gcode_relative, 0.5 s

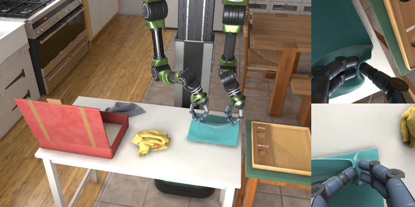R 452 84 154, 17 -1 -99, -12 -99 -1, 2, tips 0 -18 144, 12 0 145, -12 0 144. L 446 279 154, 17 0 -98, 58 81 11, 1, tips 0 2 144, 12 -16 146, -12 -17 145. Base. Camera 1919 169 1232, -81 -17 -56, -20 98 -1

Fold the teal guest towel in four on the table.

T1 G91 G1 X1.1 Y0.0 Z-0.5 A0.0 B0.1 C0.0 S0.0
T2 G91 G1 X1.1 Y0.0 Z-0.5 A0.0 B0.2 C0.0 S0.0
M100 (base) -44.3 -0.1 0.0
